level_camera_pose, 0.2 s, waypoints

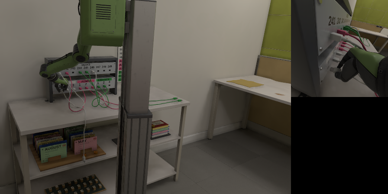R -545 508 1655, -16 92 36, 82 -8 56, 4, tips 16 33 123, 17 58 126, 7 45 63, -10 44 55. Base. Camera 1352, 2 30 95, 100 -7 0
R364627664484592536582492556004t500500500i500500500m500500500r500500500 B500500500

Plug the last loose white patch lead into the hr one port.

R363627664482590539586495551000t501515495i502484494
